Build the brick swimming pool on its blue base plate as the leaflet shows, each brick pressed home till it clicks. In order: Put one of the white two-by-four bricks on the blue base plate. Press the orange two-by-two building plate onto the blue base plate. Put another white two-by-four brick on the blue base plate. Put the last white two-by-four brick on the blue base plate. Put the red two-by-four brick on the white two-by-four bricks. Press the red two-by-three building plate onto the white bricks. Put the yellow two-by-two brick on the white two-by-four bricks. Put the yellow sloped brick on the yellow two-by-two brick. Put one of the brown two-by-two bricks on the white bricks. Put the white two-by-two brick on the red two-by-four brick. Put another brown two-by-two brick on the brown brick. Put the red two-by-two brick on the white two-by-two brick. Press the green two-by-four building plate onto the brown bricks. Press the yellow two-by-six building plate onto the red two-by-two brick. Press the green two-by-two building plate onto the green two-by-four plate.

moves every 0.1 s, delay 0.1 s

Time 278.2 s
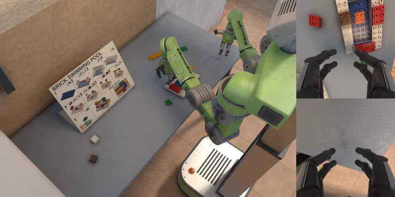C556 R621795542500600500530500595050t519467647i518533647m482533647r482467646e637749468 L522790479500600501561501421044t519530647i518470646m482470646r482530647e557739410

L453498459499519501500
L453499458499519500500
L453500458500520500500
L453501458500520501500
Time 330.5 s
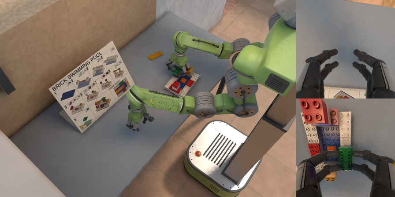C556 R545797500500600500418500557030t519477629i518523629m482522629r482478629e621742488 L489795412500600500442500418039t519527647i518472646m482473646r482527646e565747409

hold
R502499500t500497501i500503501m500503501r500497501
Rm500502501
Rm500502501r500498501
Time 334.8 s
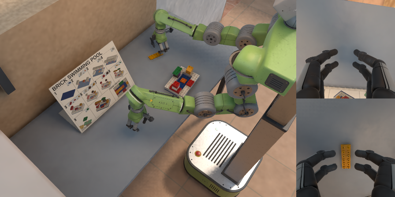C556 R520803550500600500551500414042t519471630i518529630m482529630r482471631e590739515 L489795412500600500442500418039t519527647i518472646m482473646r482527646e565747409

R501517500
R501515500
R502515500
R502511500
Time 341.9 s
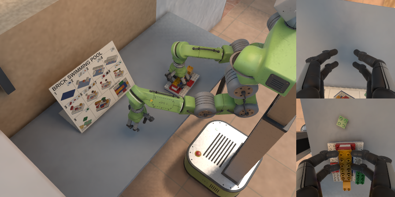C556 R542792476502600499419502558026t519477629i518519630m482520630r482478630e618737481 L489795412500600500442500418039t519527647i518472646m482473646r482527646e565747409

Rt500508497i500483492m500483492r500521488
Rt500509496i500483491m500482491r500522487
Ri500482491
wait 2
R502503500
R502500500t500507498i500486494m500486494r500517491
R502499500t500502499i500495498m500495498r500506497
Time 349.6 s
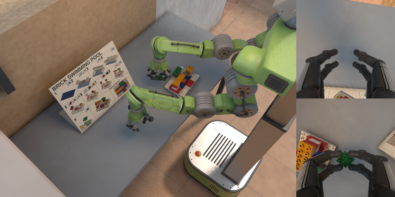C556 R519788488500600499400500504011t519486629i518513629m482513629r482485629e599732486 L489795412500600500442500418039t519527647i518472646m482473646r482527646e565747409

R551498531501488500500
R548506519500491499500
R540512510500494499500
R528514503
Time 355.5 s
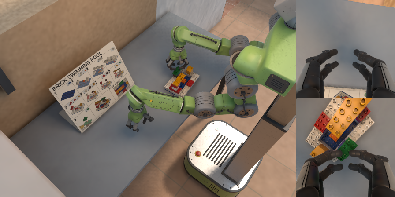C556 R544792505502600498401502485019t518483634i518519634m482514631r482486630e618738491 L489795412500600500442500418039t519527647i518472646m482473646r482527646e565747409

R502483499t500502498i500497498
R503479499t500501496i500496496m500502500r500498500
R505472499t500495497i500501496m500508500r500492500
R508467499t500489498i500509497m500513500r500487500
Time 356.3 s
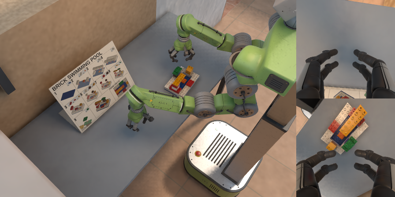C556 R549772503501600499401501485051t518466635i518534635m482534636r482466635e620735490 L489795412500600500442500418039t519527647i518472646m482473646r482527646e565747409

R501500500
hold
hold
hold
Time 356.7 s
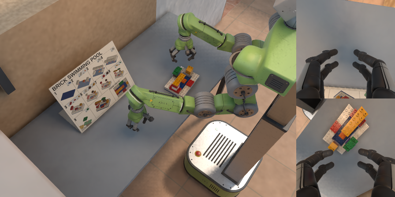C556 R549772503502600499401501485058t518464637i518538638m482538639r482462638e620735490 L489795412500600500442500418039t519527647i518472646m482473646r482527646e565747409

Rt500498501
hold
hold
hold
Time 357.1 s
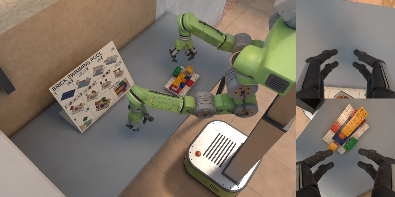C556 R550772503502600499401501485060t518462638i518538638m482538639r482462638e620735490 L489795412500600500442500418039t519527647i518472646m482473646r482527646e565747409

hold
hold
hold
hold
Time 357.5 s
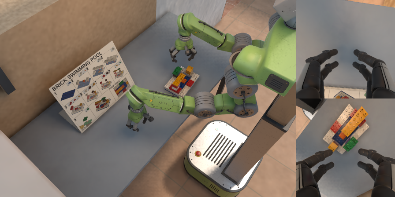C556 R550772503502600499401501485060t518462638i518538638m482538639r482462638e620735490 L489795412500600500442500418039t519527647i518472646m482473646r482527646e565747409

done
